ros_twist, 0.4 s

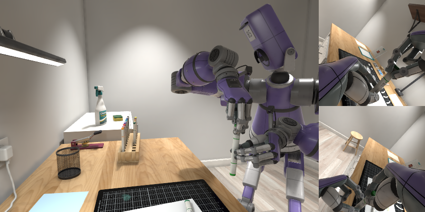R 584 -69 234, 0 0 -100, 83 56 0, 1, tips 15 38 124, 24 51 125, 5 57 125, -10 43 55. L 579 -67 165, 53 -81 -24, -83 -56 3, 10, tips 15 -33 125, 24 -59 126, 7 -57 125, -10 -41 66. Camera 1106 33 361, -82 -56 -13, -57 82 0

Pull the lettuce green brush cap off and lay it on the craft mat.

right_twist: {linear: {x: 0.000, y: 0.000, z: 0.000}, angular: {x: 0.00, y: 0.00, z: 0.00}}
right_gripper: {position: 0.000}
right_thumb: {thumb_x: 0.000, thumb_y: 0.000, thumb_z: 0.000}
right_index: {index_x: 0.000, index_y: 0.000, index_z: 0.000}
right_middle: {middle_x: 0.000, middle_y: 0.000, middle_z: 0.000}
right_ring: {ring_x: 0.000, ring_y: 0.000, ring_z: 0.000}
left_twist: {linear: {x: 0.000, y: 0.000, z: 0.000}, angular: {x: 0.00, y: 0.00, z: 0.00}}
left_gripper: {position: 0.000}
left_thumb: {thumb_x: 0.009, thumb_y: -0.064, thumb_z: -0.025}
left_index: {index_x: -0.007, index_y: 0.033, index_z: -0.010}
left_middle: {middle_x: -0.004, middle_y: 0.022, middle_z: -0.012}
left_ring: {ring_x: 0.000, ring_y: 0.001, ring_z: -0.006}
